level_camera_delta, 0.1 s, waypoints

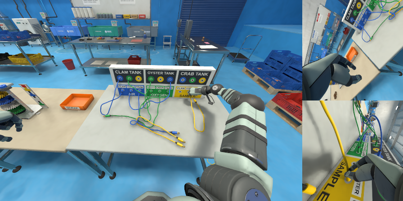R 309 489 634, -2 73 69, -99 -9 6, 0, tips 16 32 105, 14 47 106, 5 38 53, -8 37 47. L -437 290 171, -21 98 0, 3 1 -100, 10, tips 12 -23 104, 13 -55 105, 5 -37 63, -8 -34 55. Base. Head -27 41. Camera 1370, 0 66 75, 100 0 0

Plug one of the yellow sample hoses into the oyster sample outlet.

R500498508501500500500t501534482i506468482m500500500r500499500 L501501504500501500500t500500500i500500500m500500500r500500500 B500500500 E504500
